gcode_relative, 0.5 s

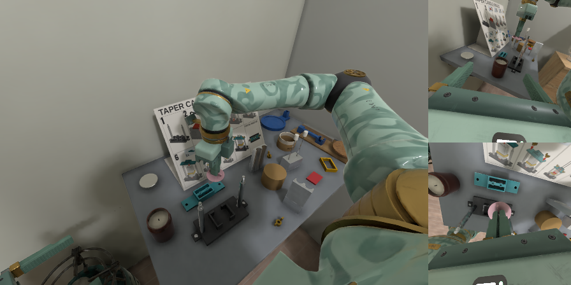R 398 -257 163, -1 0 -100, 38 -93 0, 2. L 392 85 149, 24 -94 -22, -97 -25 1, 110. Base. Head -39 40. Camera 152 -53 534, 59 -48 -65, -63 -78 0

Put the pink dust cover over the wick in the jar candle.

T1 G91 G1 X10.8 Y112.5 Z-23.6 A0.0 B-0.3 C20.7 S4.8
